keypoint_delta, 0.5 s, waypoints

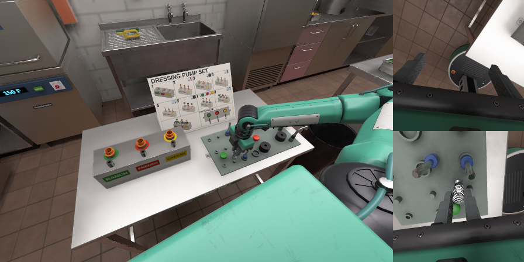R 182 593 405, -1 100 0, 38 1 -92, 19. L -529 375 94, 0 100 0, 74 0 67, 110. Base. Head -27 48. Camera 651, 0 75 66, 100 0 0

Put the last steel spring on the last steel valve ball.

R487463501502500497499500506 L500500500 B500500500 E501500
